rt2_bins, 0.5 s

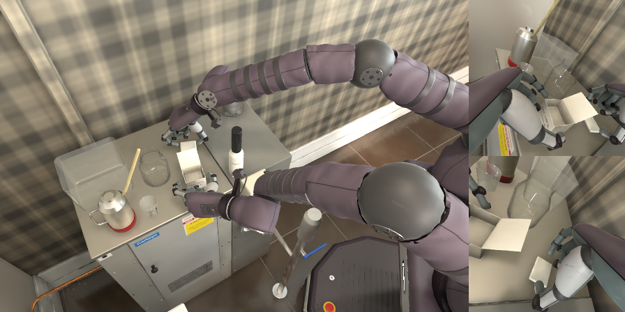R 812 -137 19, 0 0 -100, 92 38 0, 33, tips 15 7 126, 15 76 127, 6 35 80, -9 32 70, -22 32 63. L 744 -9 39, 50 -73 -47, -83 -56 0, 47, tips 15 2 140, 15 -85 141, 7 -35 80, -9 -32 70, -22 -32 63. Camera 518 435 800, 15 -58 -80, -97 -26 1

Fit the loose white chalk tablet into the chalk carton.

0 128 128 128 128 128 128 181 128 128 128 128 128 128 128 128 128 128 128 128 128 128 128 128 128 126 128 128 128 182 128 119 128 128 138 128 128 128 128 128 128 128 128 128 128
